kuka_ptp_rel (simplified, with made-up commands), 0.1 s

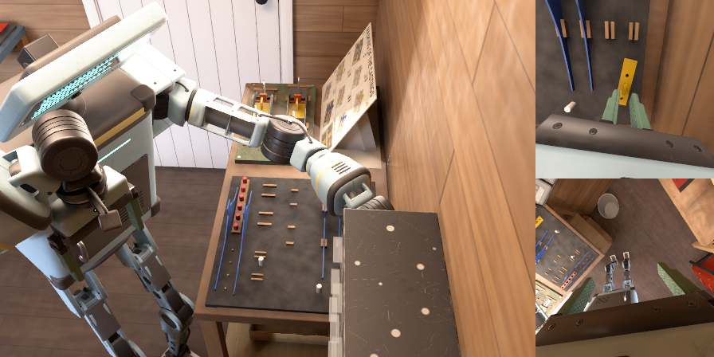R joints 139 33 -83 89 -57 115 -115, 396 -171 490, 0 0 -100, 0 -100 0, 110. L joints 85 26 -68 49 -115 93 131, 615 315 68, -3 9 -100, 94 35 0, 19. Torso joints 494. Base. Camera 924 -397 1124, -46 54 -70, 79 62 -5

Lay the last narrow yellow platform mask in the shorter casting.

L: PTP_REL {A1 -0.17, A2 -0.11, A3 -0.05, A4 -0.26, A5 -0.06, A6 -0.29, A7 -0.10}
